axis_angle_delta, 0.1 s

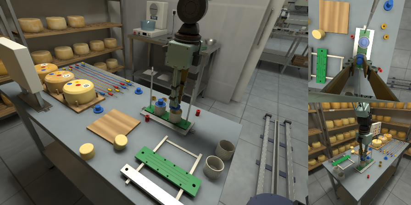R 753 196 136, 1 2 -100, 0 -100 -2, 25. Base. Camera 529 717 496, 45 -70 -56, -82 -57 6

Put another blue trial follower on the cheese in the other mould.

position: -0.4 -0.8 -0.5; rotation: -0.71 0.71 -0.01 1.1; gripper: 2.1
base: 0.0 0.0 0.0
